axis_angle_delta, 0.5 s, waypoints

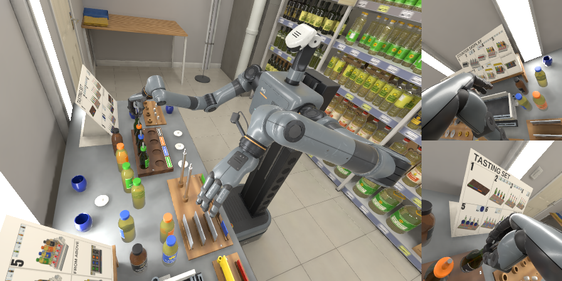R 690 -309 170, 3 0 -100, 70 -71 2, 16, tips 17 30 123, 25 64 125, 6 62 124, -13 42 57. L 559 377 378, 0 0 -100, -91 -42 0, 96, tips 17 13 122, 29 -106 123, 6 -107 125, -18 -107 121. Base. Camera 769 637 815, -39 -66 -64, -91 37 17

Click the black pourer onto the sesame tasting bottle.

right position: -0.1 -0.2 -0.6; rotation: -0.27 0.96 0.11 0.5; gripper: 0.1; thumb: 0.2 1.9 -0.6; index: -0.1 -1.0 -0.3; middle: 0.0 -1.0 -0.4; ring: 0.0 -0.1 0.0
left position: 0.0 0.0 -0.1; rotation: 0.94 0.33 -0.06 0.2
base: 0.0 0.0 0.0
